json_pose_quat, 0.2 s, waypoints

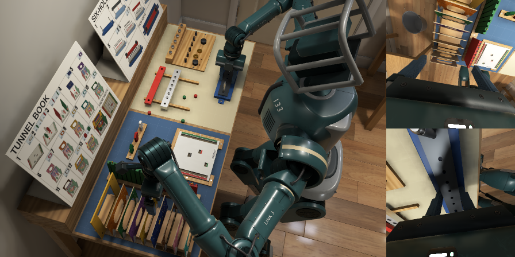R 306 -281 833, 0 16 -99, -100 1 1, 40. L 384 372 1084, -1 0 -100, 0 -100 0, 110. Base. Camera 223 770 2067, 11 -53 -84, -97 -26 4
{"right": {"position": [0.306, -0.281, 0.833], "rotation": [0.054, -0.701, 0.708, 0.058], "gripper": 0.040}, "left": {"position": [0.384, 0.372, 1.084], "rotation": [0.000, -1.000, 0.000, 0.007], "gripper": 0.110}, "base": [0.000, 0.000, 0.000]}

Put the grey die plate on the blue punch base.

{"right": {"position": [0.307, -0.282, 0.829], "rotation": [0.054, -0.701, 0.708, 0.056], "gripper": 0.029}, "left": {"position": [0.385, 0.372, 1.083]}}
